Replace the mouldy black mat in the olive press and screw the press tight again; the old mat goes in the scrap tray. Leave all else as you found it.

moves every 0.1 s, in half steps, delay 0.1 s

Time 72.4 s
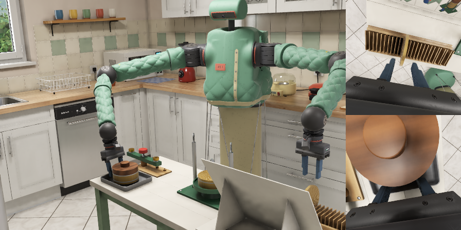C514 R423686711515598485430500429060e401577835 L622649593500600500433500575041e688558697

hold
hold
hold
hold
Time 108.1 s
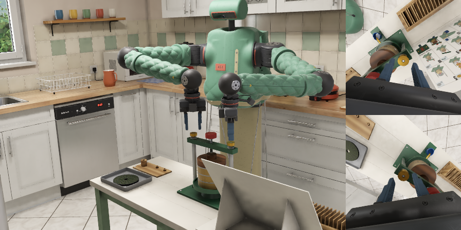C514 R517622667500600500600500503042e443548769 L552622628501600500492500400043e662579692

R498526504500488500500e511526489 L500524504500504500500
R500518504500492500500e511518491 L500518504500504500500
R500510504500494500477 L500510504500504500476
R500504504 L500504504
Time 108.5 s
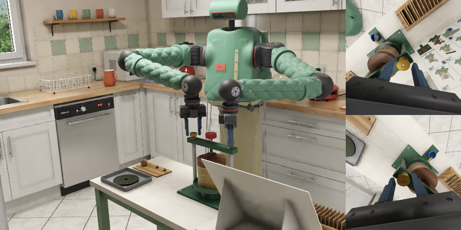C514 R517627667500600500600500510031e443550768 L553626628500600500489500401038e662581692

hold
hold
R498500504500506500500 L498498504500506500500
R498502504500544500500 L498498504500544500500e480494497
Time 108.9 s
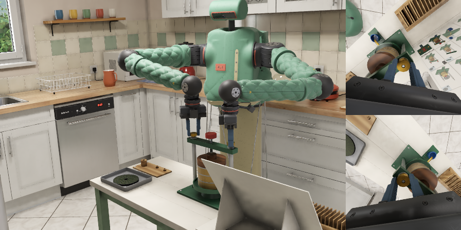C514 R517627667500600500600500510030e443550768 L553627628500600500488500401030e662581692

R498502502500586500500 L498500504500586500500
R498502502500606500500e513508489 L500500502500606500500
R498502502498608500500 L500500502500610500500
R498502502500606500500e511506491 L498500502500606500500e482494497
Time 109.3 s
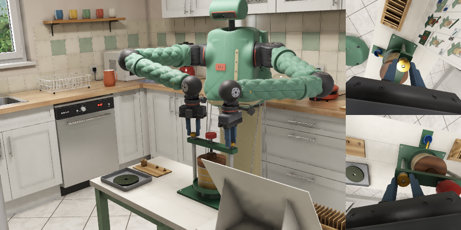C514 R517627667500600500581500442030e443549768 L553627628500600500424500435030e662579692

R498502504500608500500 L498500502500608500500
R498502504500606500500e511506491 L498500502500608500500
R498502504500608500500 L498500502500608500500
R498502504500610500500e513502489 L498500502500608500500e482494497
